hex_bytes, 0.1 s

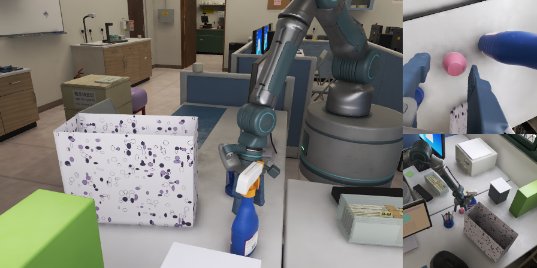R 106 489 671, -14 97 -19, -72 -23 -65, 75. Camera 543, 0 37 93, 100 -1 0

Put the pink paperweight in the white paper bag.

80A7FF8447F57F47FF9C6
